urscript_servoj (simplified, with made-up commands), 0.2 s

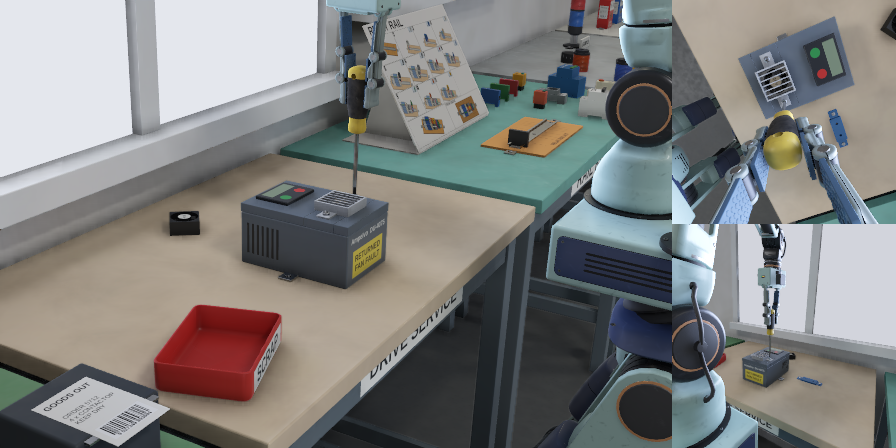R joints -2 7 15 104 -2 69 -68, 431 113 274, 0 0 -100, 100 -9 0, 31. Torso joints 380. Base. Camera -253 1296 593, 48 -80 -36, -85 -53 3
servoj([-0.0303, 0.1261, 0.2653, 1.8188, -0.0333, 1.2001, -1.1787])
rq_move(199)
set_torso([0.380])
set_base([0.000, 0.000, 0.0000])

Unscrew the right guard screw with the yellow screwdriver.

servoj([0.0028, 0.1344, 0.3021, 1.8215, -0.0403, 1.1921, -1.6786])
rq_move(214)
